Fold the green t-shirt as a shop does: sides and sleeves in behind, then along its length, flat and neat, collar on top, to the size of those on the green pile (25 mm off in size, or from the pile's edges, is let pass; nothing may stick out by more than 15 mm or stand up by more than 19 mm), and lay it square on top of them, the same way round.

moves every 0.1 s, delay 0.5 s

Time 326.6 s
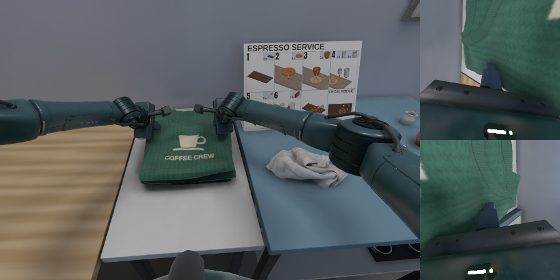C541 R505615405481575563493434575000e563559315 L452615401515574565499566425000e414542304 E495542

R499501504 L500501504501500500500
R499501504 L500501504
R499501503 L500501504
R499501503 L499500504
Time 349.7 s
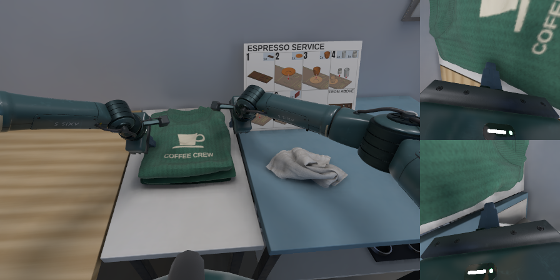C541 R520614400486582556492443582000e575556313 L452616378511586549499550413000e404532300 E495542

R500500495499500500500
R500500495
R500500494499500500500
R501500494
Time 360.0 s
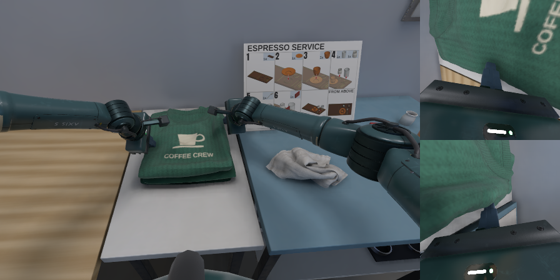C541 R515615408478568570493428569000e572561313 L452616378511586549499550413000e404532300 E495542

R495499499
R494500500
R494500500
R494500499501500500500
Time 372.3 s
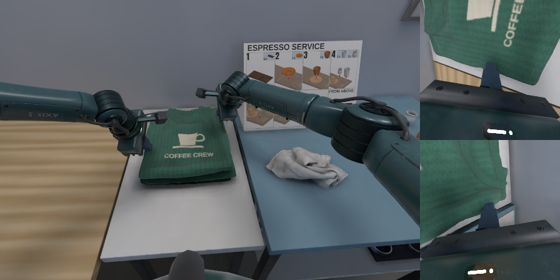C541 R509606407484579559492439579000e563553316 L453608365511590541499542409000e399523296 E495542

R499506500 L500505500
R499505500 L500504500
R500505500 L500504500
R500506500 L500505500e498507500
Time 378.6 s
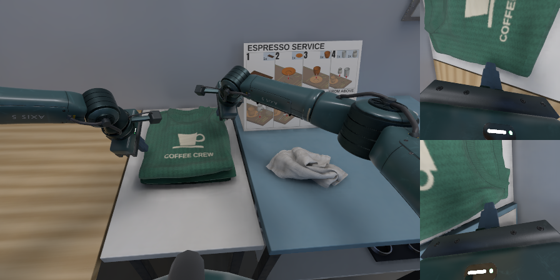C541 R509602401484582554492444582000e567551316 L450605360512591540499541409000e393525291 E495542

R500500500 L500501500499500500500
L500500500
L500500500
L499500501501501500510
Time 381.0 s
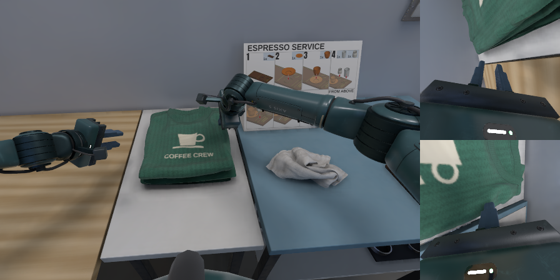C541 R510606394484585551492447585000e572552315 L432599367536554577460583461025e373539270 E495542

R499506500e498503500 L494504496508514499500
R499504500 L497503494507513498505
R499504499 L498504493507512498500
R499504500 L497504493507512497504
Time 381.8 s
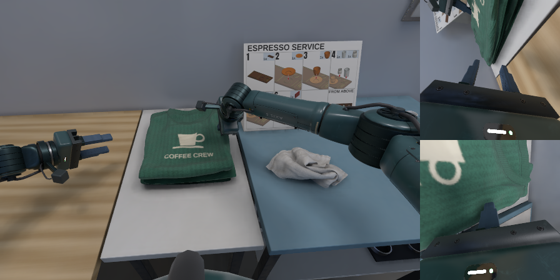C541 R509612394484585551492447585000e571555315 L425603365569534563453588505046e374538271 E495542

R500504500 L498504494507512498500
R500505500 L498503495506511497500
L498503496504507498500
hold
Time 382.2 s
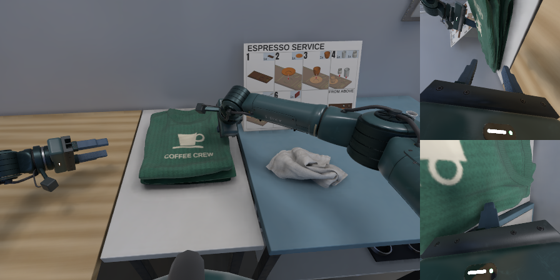C541 R509614394484585551492447585000e570556314 L423605362583524551460589524055e377544275 E495542

hold
hold
hold
hold
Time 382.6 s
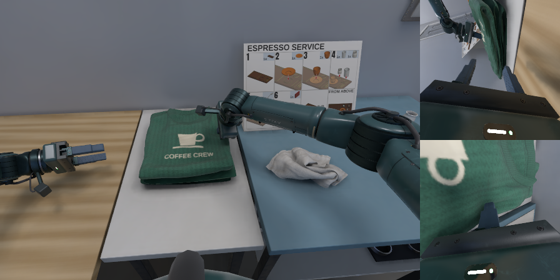C542 R509616394484585551492447585000e570556314 L422606359590517539468587537060e381550279 E495542

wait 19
R500498500
R500496500
R500494500
R500494500
R500494500
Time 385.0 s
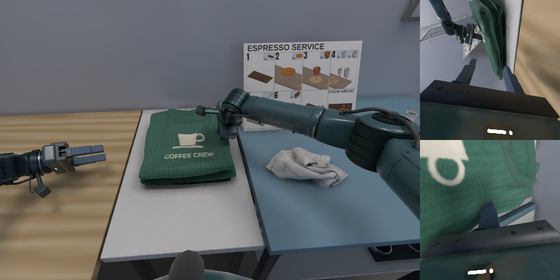C541 R509616394484585551492447585000e570556314 L422606359590517539468587537060e381550279 E495542

R500494500500500499500
R500494500
R500494500
R501495500
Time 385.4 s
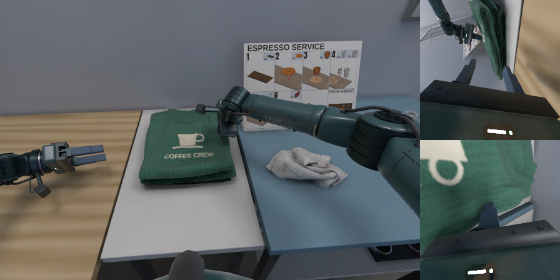C541 R509613394484585551492447585000e570555314 L422606359590517539468587537060e381550279 E495542

R500495500
R500495500
R500494499
R501494499
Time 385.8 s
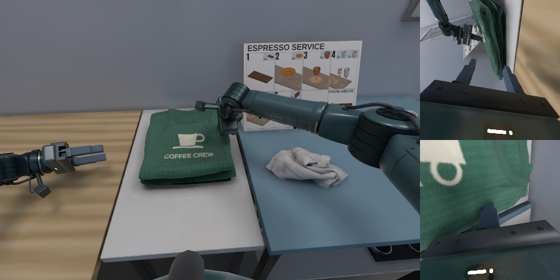C541 R509611394485585551492447585000e571554315 L422606359590517539468587537060e381550279 E495542

R500494500
R500494500499500500500
R500494500
R501495500
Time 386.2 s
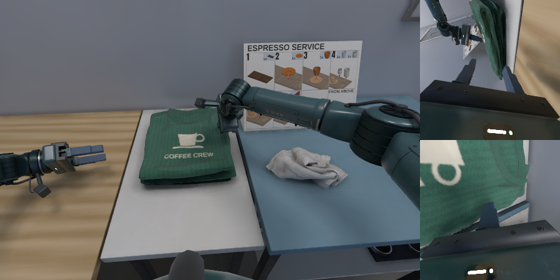C541 R509609394485585551492447585000e571553315 L422606359590517539468587537060e381550279 E495542

R501495500
R500495499
R500497497
R501499495499500500500
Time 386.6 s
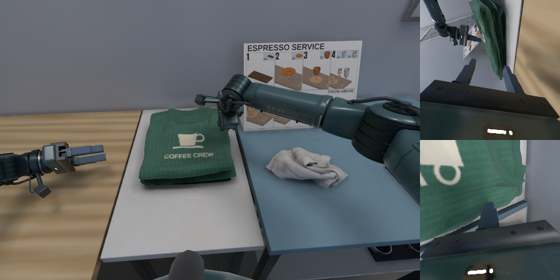C541 R509606393485585550492448585000e571552315 L422606359590517539468587537060e381550279 E495542

R501500494
R500500494499500500500
R501500494
R501500494499500500500
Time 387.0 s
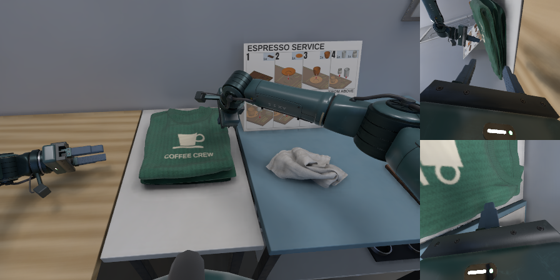C541 R509604393485585550491448585000e572551315 L422606359590517539468587537060e381550279 E495542

R501500495499500500500
R501499495499500500500
R501499494499500500500
R501499494499500500500
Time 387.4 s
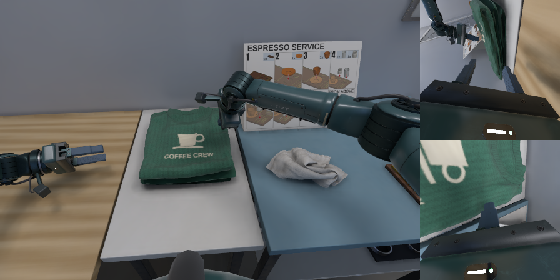C541 R509604390485586549491449586000e574551315 L422606359590517539468587537060e381550279 E495542

R500500494499500500500
R500500494499500500500
R501500494498500499500
R501499494
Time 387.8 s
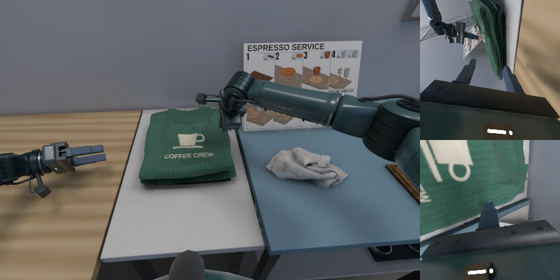C541 R510604388485586548491450586000e575550314 L422606359590517539468587537060e381550279 E495542

R501499495499500500500
R501500495
R500500494499500500500
R500500494
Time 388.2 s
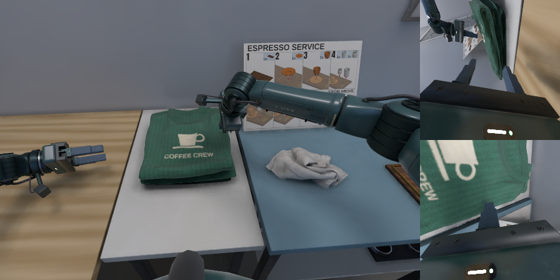C541 R510604385486588546491452588000e577550314 L422606359590517539468587537060e381550279 E495542

R501500496499500500500
R501503498
R500505499
R500506500
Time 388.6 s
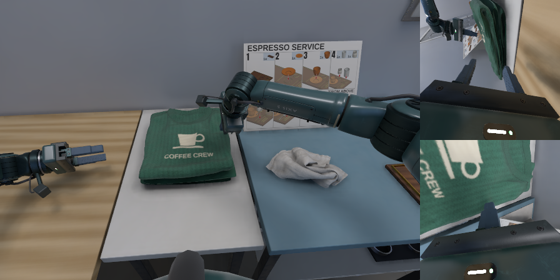C541 R510603383486588545491453588000e578550314 L422606359590517539468587537060e381550279 E495542

R499506500
R499506500
R500506499
R500506499
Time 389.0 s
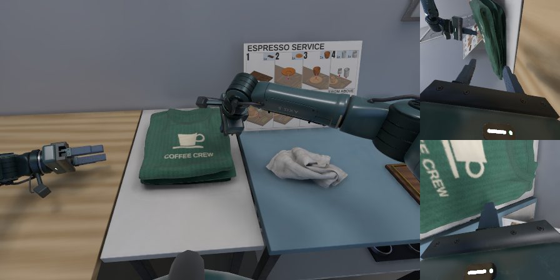C541 R511604381486589544491454589000e579550313 L422606359590517539468587537060e381550279 E495542

R500506500
R500506500
R500506500
R500505500
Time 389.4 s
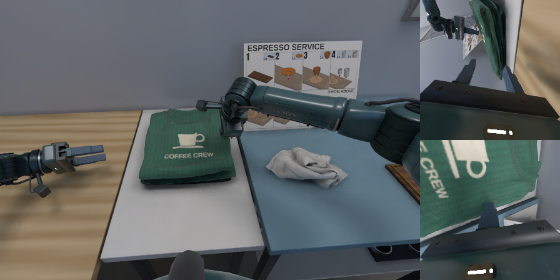C541 R510607381486589544491454589000e578551313 L422606359590517539468587537060e381550279 E495542

R500505500
R499506500
R499506500
R499506500
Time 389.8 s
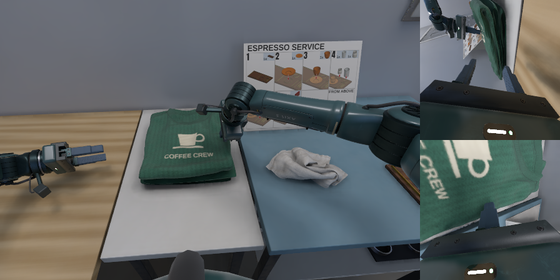C541 R510609381486589544491454589000e578553313 L422606359590517539468587537060e381550279 E495542

R499505499
R499505499
R500506500
R500506500
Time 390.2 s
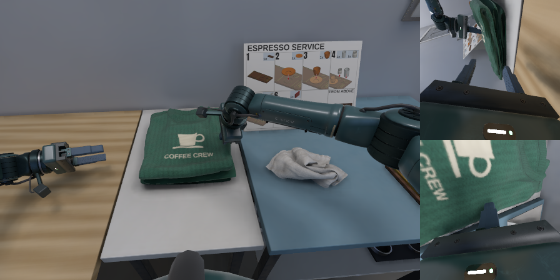C541 R510612381486589544491454589000e578554313 L422606359590517539467587537060e381550279 E495542

R499505500
hold
R500502500
hold
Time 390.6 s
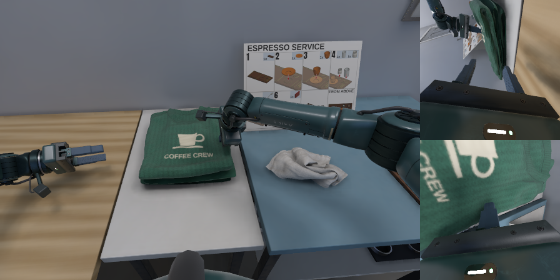C541 R510614381486589544491454589000e577555313 L422606359590517539468587537060e381550279 E495542

hold
hold
hold
hold
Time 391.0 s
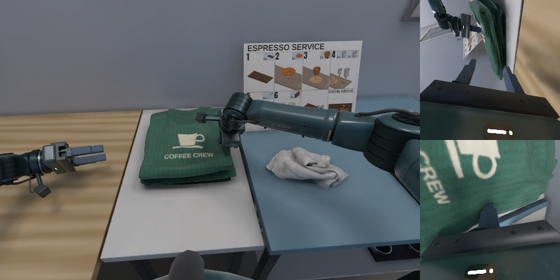C541 R510616381486589544491454589000e577556313 L422606359590517539468587537060e381550279 E495542

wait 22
R501493500
R501485500
R500481500
R500482499
R500482499
R501483498
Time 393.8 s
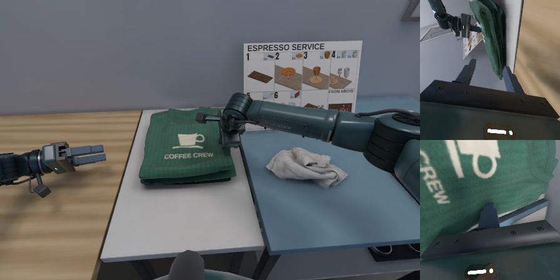C541 R510615381486589544491454589000e577555313 L422606359590517539468587537060e381550279 E495542

R501486489498500500500
R502489480497500500500
R502490475497500500500
R502491476497500500500
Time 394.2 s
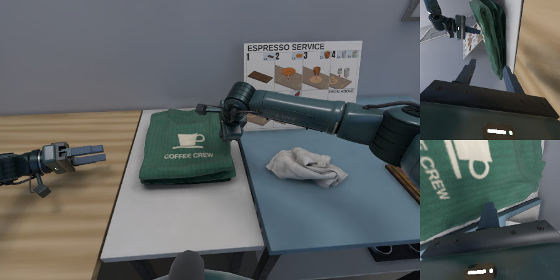C541 R510608380486589544491454589000e578553313 L422606359590517539468587537060e381550279 E495542

R500495486
R500499496499500500500
hold
hold
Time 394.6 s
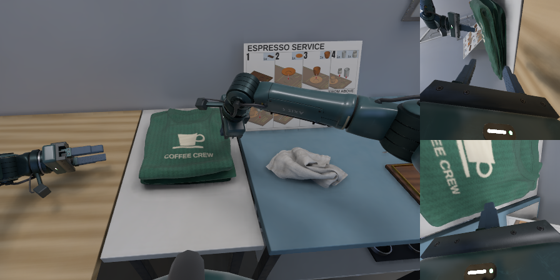C541 R511602374486590542491457590000e581550313 L422606359590517539468587537060e381550279 E495542

hold
R500502498499500500500
R500504497
R500505497499500500500
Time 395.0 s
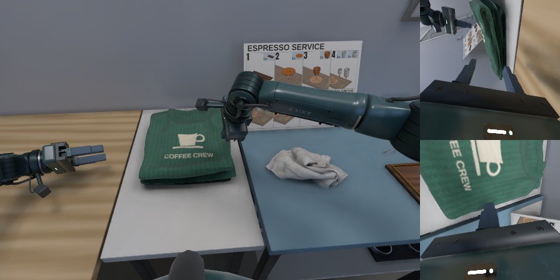C541 R511600369486591540491459591000e584548312 L422606359590517539468587537060e381550279 E495542

R500505497499500500500
R501505496498500500500
R501505496
R500505497
R500505497499500499500
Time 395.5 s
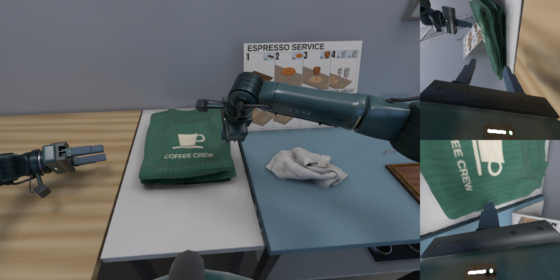C541 R511601369485591539491460591000e584549311 L422606359590517539468587537060e381550279 E495542

R500504496
R500505497499500500500
R500506499
R500506500
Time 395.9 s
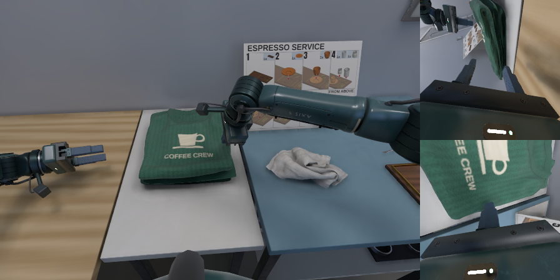C541 R511603367485592537491462592000e584550311 L422606359590517539468587537060e381550279 E495542

R500505500
R500505500
R500505500
R500506499
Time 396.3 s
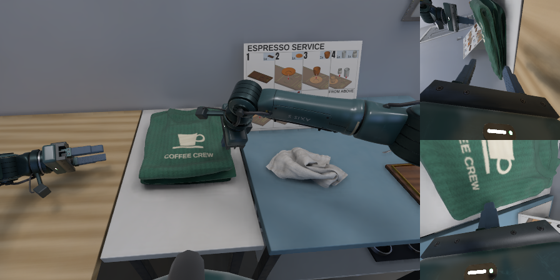C541 R511605366486592536491463592000e584551311 L422606359590517539468587537060e381550279 E495542

R500506499
R500506500
R500506500
R500506500
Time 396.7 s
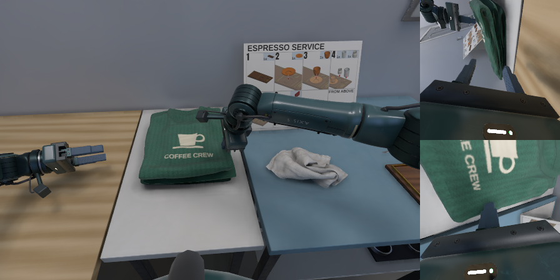C541 R511608366486592536491463592000e584552311 L422606359590517539468587537060e381550279 E495542

R500505500
R500505500
R500506500
R499506500
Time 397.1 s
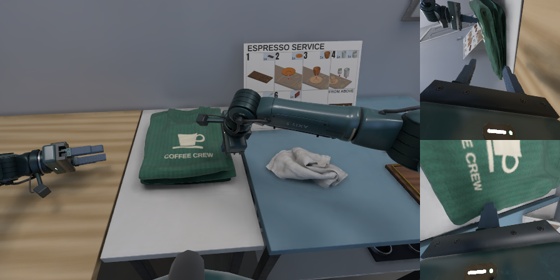C541 R511610365486592536491463592000e584553311 L422606359590517539468587537060e381550279 E495542

R499506500
R500506500
R500506500
hold
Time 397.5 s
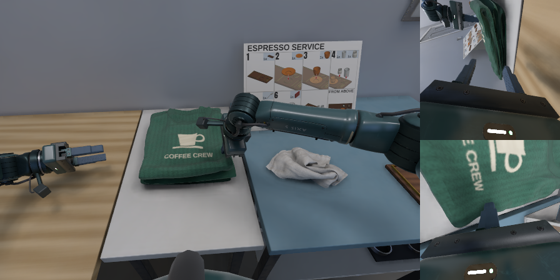C541 R511612365486592536491463592000e584554311 L422606359590517539468587537060e381550279 E495542

hold
hold
hold
hold
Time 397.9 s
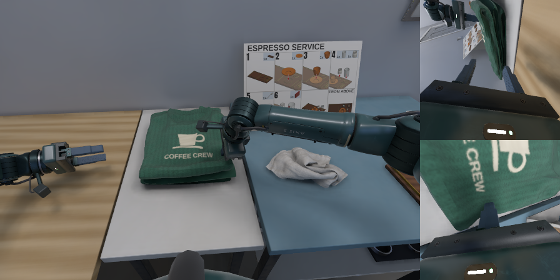C541 R511615365486592536491463592000e583555310 L422606359590517539468587537060e381550279 E495542

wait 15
R500499500500501500500
R500492500499503500500
R500484499499506499500
R499480499499507499500
R499480498498507499500
R499480499498508500500
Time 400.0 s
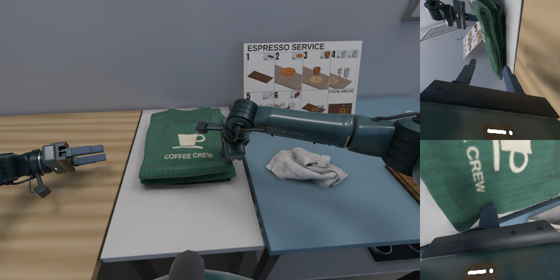C541 R511616365486592536491463592000e583556310 L422606359590517539468587537060e381550279 E495542

R499481499498509500510
R499488496498512501507
R499496494497516503506
R499499494497518504500
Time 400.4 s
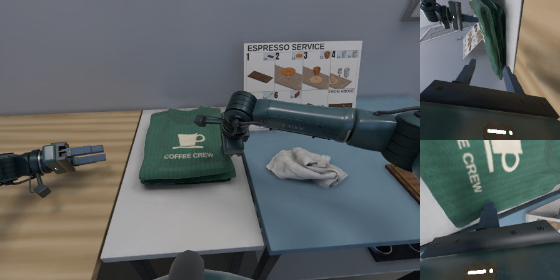C541 R511609365490593535499465594000e582552312 L422606359590517539468587537060e381550279 E495542

R499499494497518504508
R498499493497518504500
R498500493497518504512
R499500493497518504500e497499501
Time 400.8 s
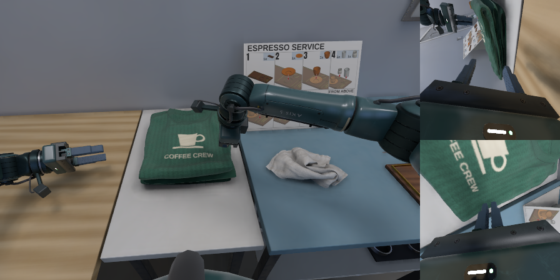C541 R510603364494594533511467594009e580550313 L422606359590517539468587537060e381550279 E495542

R499499493497518503509
R498499493497518504500
R498500493497518504504
R499499493497518504500
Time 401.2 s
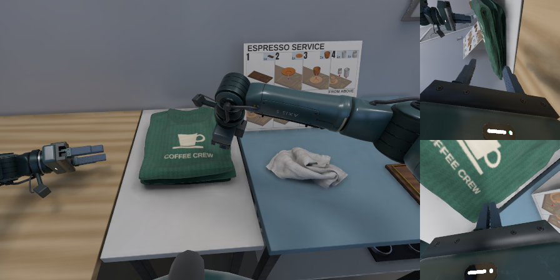C541 R510602361497595530539473588004e579551313 L422606359590517539468587537060e381550279 E495542

R499499494497518504504
R499499494498518504500
R499500493497518503504
R499500493497518504500
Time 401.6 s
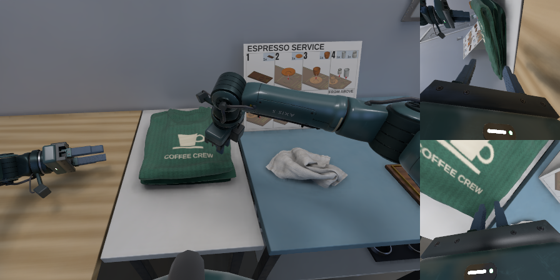C541 R509602358499597526563480575020e577551313 L422606359590517539468587537060e381550279 E495542

R498499493497518504504
R499499493497518504500
R498499493497517504504
R499499494497517504500
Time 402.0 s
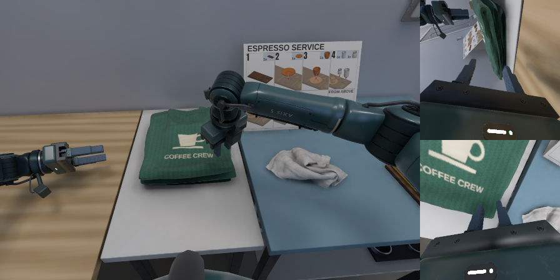C541 R509601355500598522584488553031e576553313 L422606359590517539468587537060e381550279 E495542

R499500494497517503500
R499500496498511502500
hold
hold
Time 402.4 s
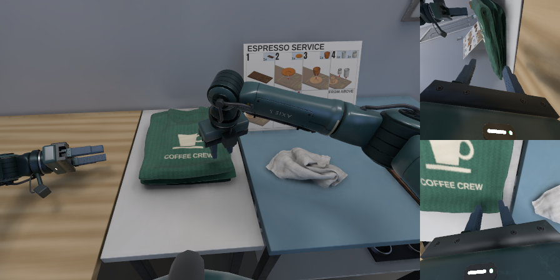C541 R508601352500599517595495531036e576554313 L422606359590517539468587537060e381550279 E495542

hold
R500501500
R499503499
R498505499
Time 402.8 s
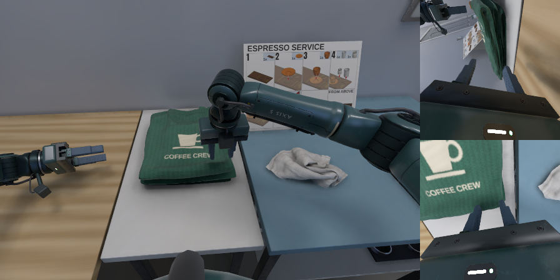C541 R507601350499599513600500509040e576556313 L422606359590517539468587537060e381550279 E495542

R498506499501499500500
R498506499
R498505499
R498505500
R499506500
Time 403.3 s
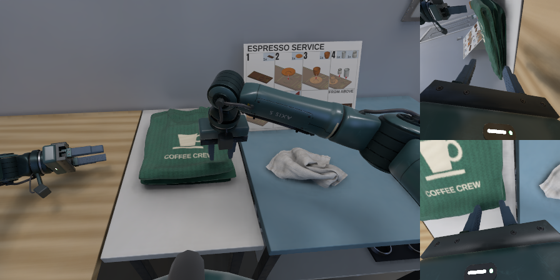C541 R507602350499599513600500509040e576556313 L422606359590517539468587537060e381550279 E495542

R500506499
R500505499
R500505500
R500506500
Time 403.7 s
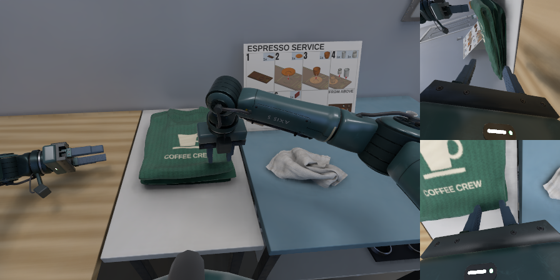C541 R506604349498599514599500510040e575557313 L422606359590517539468587537060e381550279 E495542

R500506500
R500506500
R500506500
R500506500
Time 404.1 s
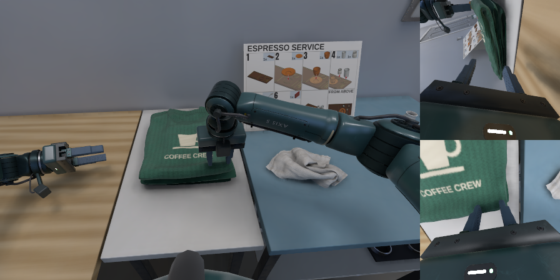C541 R506607349499599514599500510040e575558312 L422606359590517539468587537060e381550279 E495542

R500505500
R500505499
R500505499
R500506500
